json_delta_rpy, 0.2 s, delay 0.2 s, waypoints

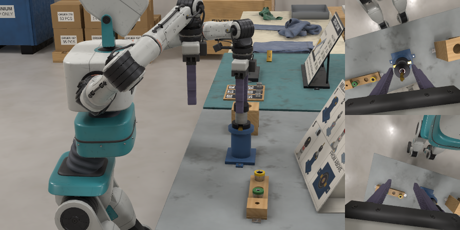R 340 -269 299, 0 0 -100, 0 100 0, 76. L 505 -47 188, 0 0 -100, 26 96 0, 65. Base. Camera 336 -1846 805, -3 94 -34, 100 2 -3

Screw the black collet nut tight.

{"right": {"position": {"x": 0.0, "y": 0.1, "z": 0.2}, "rotation": {"roll": 0.3, "pitch": 0.0, "yaw": -0.2}}, "left": {"position": {"x": 0.0, "y": 0.0, "z": 40.0}, "rotation": {"roll": 0.0, "pitch": 0.0, "yaw": 8.5}}, "base": {"forward": 0.0, "left": -0.1, "turn_left": 0.0}}
